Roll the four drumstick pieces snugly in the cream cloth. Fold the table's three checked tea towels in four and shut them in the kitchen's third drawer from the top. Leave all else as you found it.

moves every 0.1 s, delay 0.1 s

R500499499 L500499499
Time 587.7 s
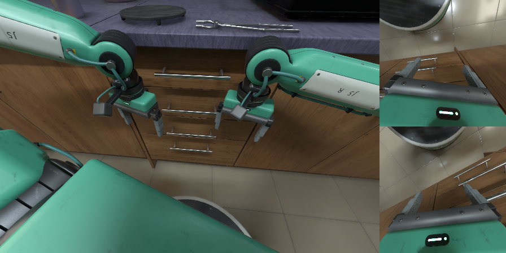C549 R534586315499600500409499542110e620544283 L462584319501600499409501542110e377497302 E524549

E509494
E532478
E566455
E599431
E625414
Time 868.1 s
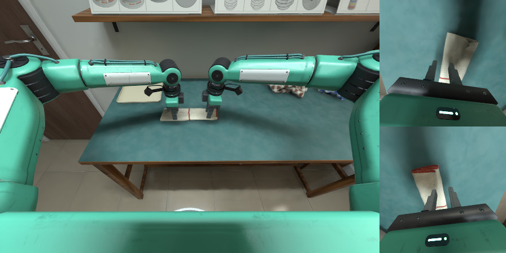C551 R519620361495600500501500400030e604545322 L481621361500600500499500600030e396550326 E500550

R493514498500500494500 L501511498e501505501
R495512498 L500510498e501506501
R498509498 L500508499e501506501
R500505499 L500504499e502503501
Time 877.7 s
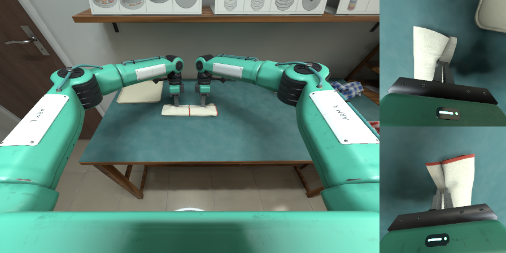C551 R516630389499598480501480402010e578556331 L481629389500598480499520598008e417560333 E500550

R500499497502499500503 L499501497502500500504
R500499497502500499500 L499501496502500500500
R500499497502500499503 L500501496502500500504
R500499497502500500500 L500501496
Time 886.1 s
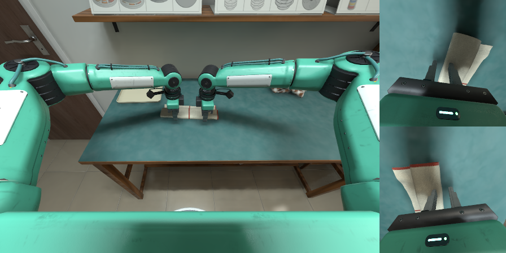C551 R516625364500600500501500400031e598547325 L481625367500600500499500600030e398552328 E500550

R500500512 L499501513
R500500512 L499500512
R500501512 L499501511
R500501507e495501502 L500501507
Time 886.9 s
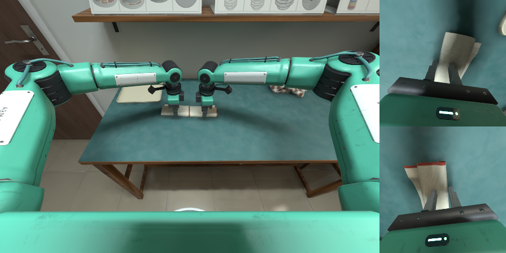C551 R516625370500600500501500400031e596548326 L481625373500600500499500600030e401553328 E500550

R499500510 L499500511
R500500513 L500500513
R500500513 L500499513
R500500513500500500497 L500500513
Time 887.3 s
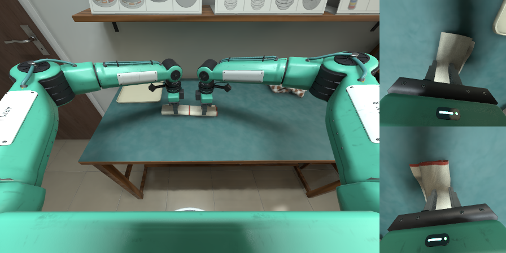C551 R516626375500600500502500400031e593549327 L481625378500600500499500600030e403554329 E500550

R500499512500500500496 L500500512e509500503
R500500507 L500500507
R500500502501500500503
L499500500
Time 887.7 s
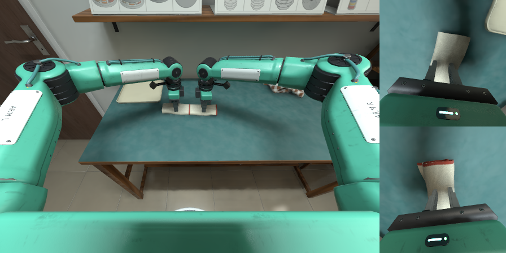C551 R516626379500600500501500400030e592550327 L481626381500600500499500600030e405553330 E500550

hold
hold
hold
R500493500 L500493500
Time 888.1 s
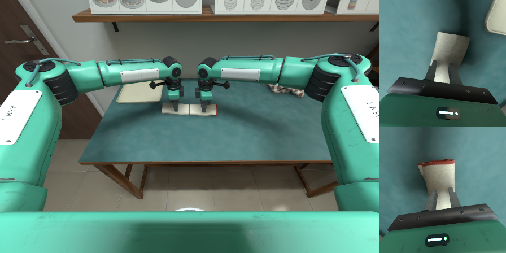C551 R516626379500600500501500400030e592549327 L481626381500600500499500600030e405553330 E500550

R500487503500500500490 L500487503500500500490
R500488515499500500490 L500488517499500500491
R500494527498500500488e480503506 L499494531499500500484
R500499535e473505508 L499499540498500500500
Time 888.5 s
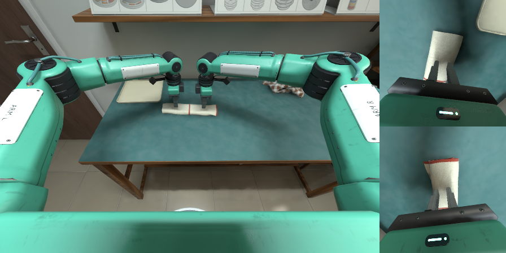C551 R516622385500600498501498400013e588549329 L481622389500600499499501600014e409553331 E500550

R499500535499500500500 L499501538
R499504520499500500500 L500505523499500500500
R500510506499500500500 L500510507
R500514499 L500513499500500500500
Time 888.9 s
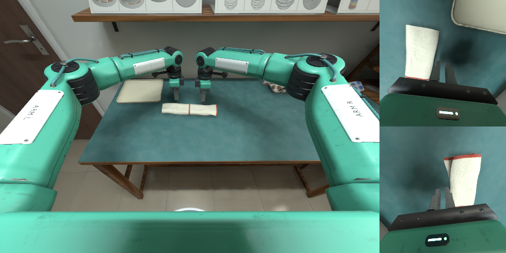C551 R516624394500600496501496400013e581552330 L481624399500600496499504600013e418557333 E500550

R500513498500500500500 L500513498499500500500
R500508498 L500508499
hold
hold
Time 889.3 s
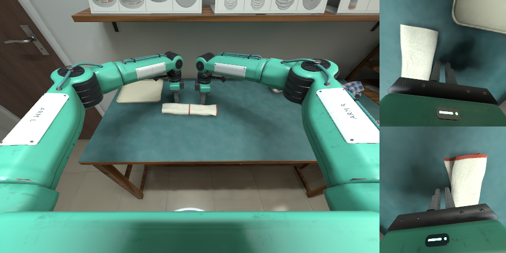C551 R516628394500600495501495400013e580554330 L481628399500600495499505600013e418559333 E500550

hold
hold
hold
R500499496 L500499495
R500499492 L500499491e497498500
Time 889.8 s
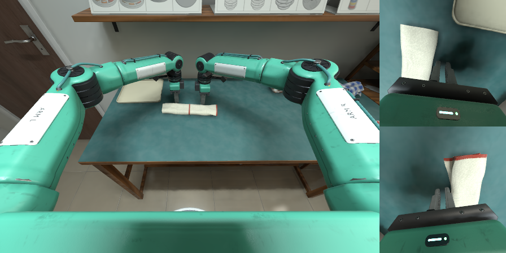C551 R516628394500600496501496400013e581554330 L481628398500600495499505600013e418559333 E500550

R500499490e501500501 L500499489e496497499
R500499490e502500500 L500499489
R500500491 L500500490
R500499491 L500499491
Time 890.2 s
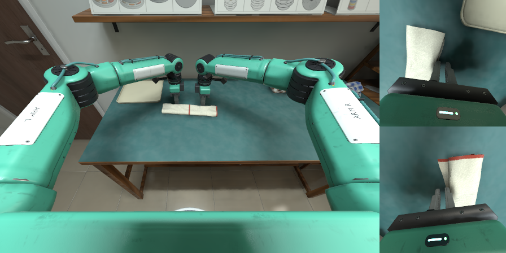C551 R516629390500600496501496400012e583553330 L481629394500600495499505600013e415558332 E500550

R500499491 L500498490
R500499490 L500498489
R501499490 L500499489
R501500491 L500500490
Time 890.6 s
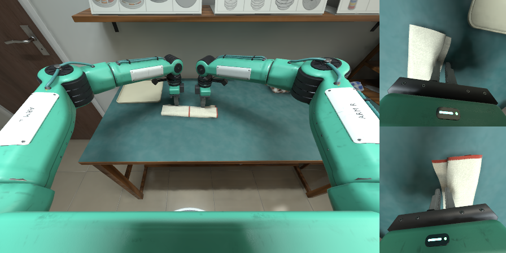C551 R516628387500600496501496400012e586553329 L481628390500600495499505600013e412557332 E500550

hold
R500499497 L500499497
hold
hold
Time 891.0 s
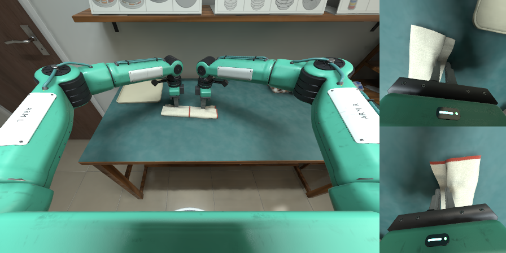C551 R516628386500600496501496400012e587553329 L481628389500600495499505600013e411557331 E500550

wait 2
R500500497498500500503 L500499497499500500497
R500500495497500500496 L500499496497500500495
R500500495496500500500 L500500495496500500500
R500499495496500500500 L500500496496500500500
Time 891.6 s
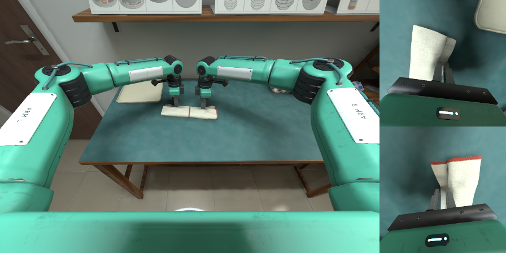C551 R516628385500600493501493400006e586553329 L481628388500600492498508600006e411558331 E500550

R500499495496500500500 L500499496497500500500
R500499495496500500500 L500499495496500500500
R500500496495500500500 L500500496495500500500
R500501497494500500500 L501501498494500500504
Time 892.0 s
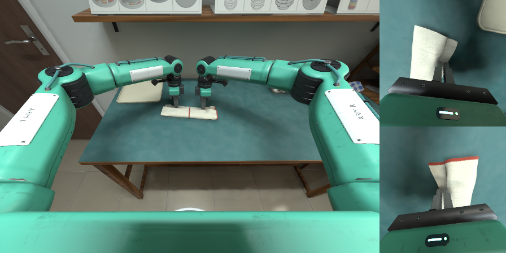C551 R516628383500599487501487401006e585555330 L481629387500599486498514599006e413559332 E500550

R500502499493500500503 L501502498494500500504
R500502498493500500503 L500502498494500500497
R500501498496500500497
L500500498499500500506
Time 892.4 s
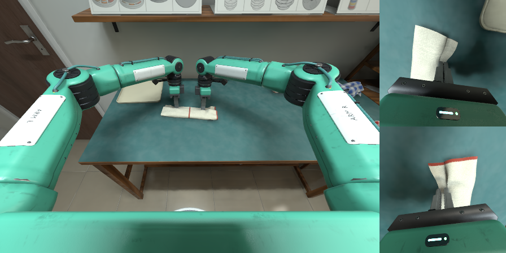C551 R516629383499597477501477403000e582557330 L481629387500598478499522598000e416561332 E500550

R500499499500500499507
hold
hold
R500499499500500500497
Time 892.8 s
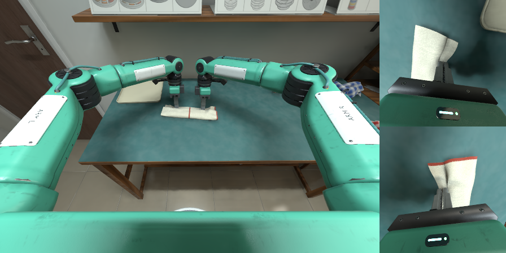C551 R516629383500597477501477403004e581557331 L481629387500598478499522598002e416560333 E500550

hold
R500499499500500500507
hold
R500500499501500500505 L500500499500500500506
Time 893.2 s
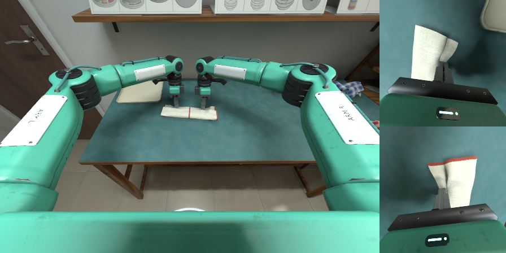C551 R516629383500597477501477403004e581557331 L481629387500598478499522598002e416560333 E500550

R500500498 L500500498501500500500
R501499497502500500504e499497501 L499500498502500500505
R500499497502500500500 L499500497502500500500e498497500
R500499497502500500503 L499501497502500500504
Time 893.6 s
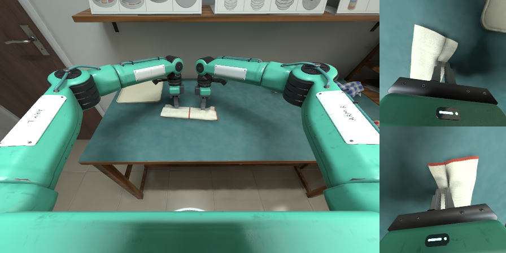C551 R516629383500598479501479402011e582555330 L481628386500598480499520598011e415559332 E500550

R500499497502500500500 L500500497502500500500
R500500497502500500504 L500501497502500500503
R500499497502500500500 L500500496502500500500
R500499497 L500500496502500500503
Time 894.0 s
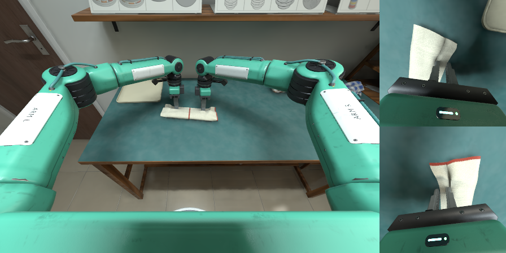C551 R516629382500598482501482402018e584554330 L481629386500598482499518598017e413558332 E500550

R500499497501500500503
R500499497501500500506 L499500497501500500503
R500499497501500500500 L499500496
R500500497501500500503 L500500497501500500503
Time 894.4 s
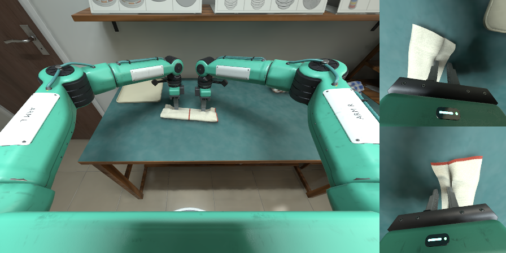C551 R516629381500599483501483401023e585554330 L481628385500599484499516599023e412558332 E500550

R500499497502500500500 L500500497501500500500
R501499497 L500500497501500500500
hold
hold
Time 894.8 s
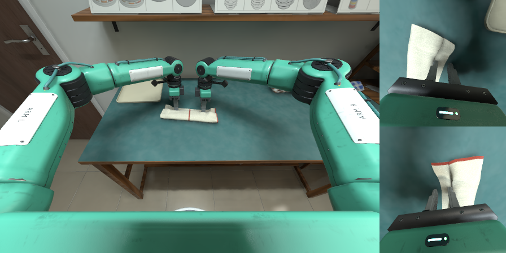C551 R516629380500599485501485401026e586553329 L481629384500599486499514599025e411557331 E500550

hold
R499497498505500500500 L500497498504500500500
R499494498508500500494 L500495498507500500495
R500494497 L500495497
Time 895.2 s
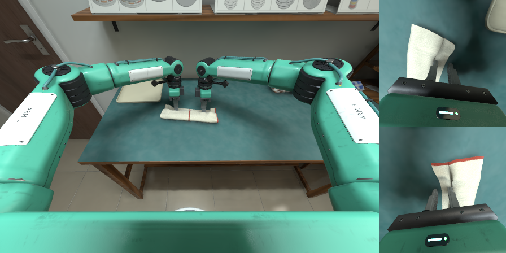C551 R516628380500599489501489401026e588552328 L481628384500599489499511599025e409556331 E500550

R501497495500500500492 L500497496500500500494
R501500495497500500500 L500499496497500500500
R500500495496500500495 L500500495496500500495
R500500494497500500500 L500500494497500500500
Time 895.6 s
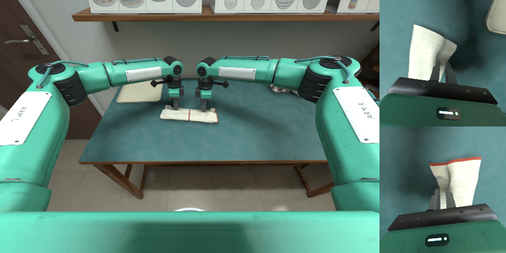C551 R516627379500599489501489401010e588552328 L481627383500599489499511599009e409556331 E500550

R500499494497500500497 L500499494497500500500
R500499494496500500500 L500499495496500500500
R500500495496500500500 L501500495496500500500
R500501496496500500500 L500501496497500500500
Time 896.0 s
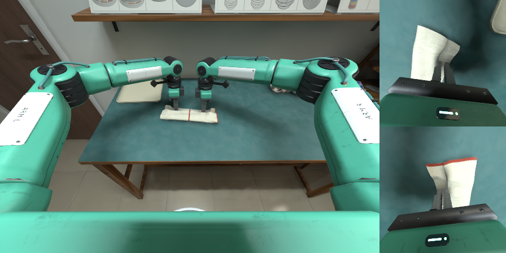C551 R516627377500599484501484401004e588553329 L481627381500599484499516599008e410557331 E500550

R500502497497500500500 L500502497497500500503
R500503498497500500500 L500503498496499499503
R500503498496500500500 L500504498496499499497
R500503498495500500500 L500504498496500500500
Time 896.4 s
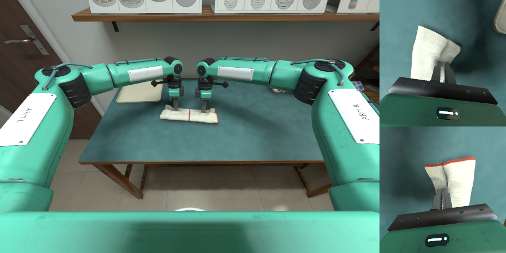C551 R516628376500598479501479402004e587554329 L481628380501598479498521598004e411559332 E500550

R500503499496500500500 L500503499497500500500
L500503499498500500500
hold
hold
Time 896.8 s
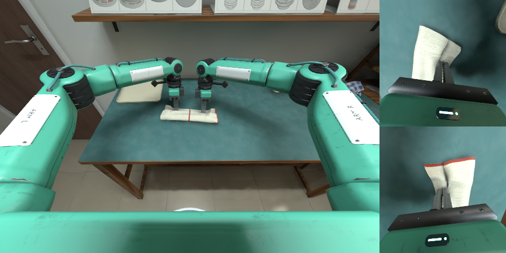C551 R516629377500597475501475403004e585556330 L481628381500597476498524597004e412559332 E500550

R500502497502500500505 L500503498502500500505
R500502496504500500508e502496500 L500503497504500500508
R500503496505499500500 L500503496506500500500
R500503497505499500505 L500504498506500500504
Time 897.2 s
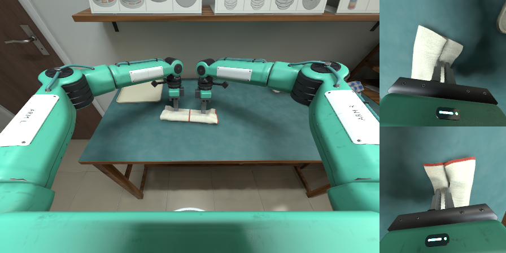C551 R516629376500598478501478402011e587554330 L481629380500598479499521598011e410559332 E500550

R500503496505500500500 L500504497506500500500
R500503496505500500503 L500503497506500500504
R501503496504500500500 L500503497504500500500
R501503496502500500503 L500503498502500500503
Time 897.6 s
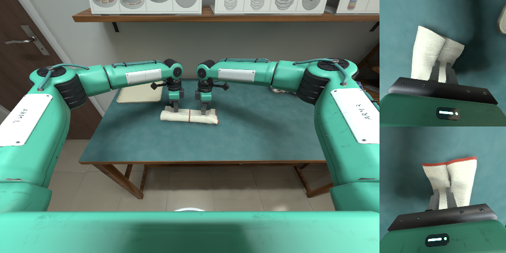C551 R516629375500599486501486401019e590553328 L481629379500599488499512599017e407558331 E500550

R501502496501500500500 L500503497501500500500
R500502496501500500504 L500503498501500500503
Le501499500
R501502496500500500505 L500503498501500500504
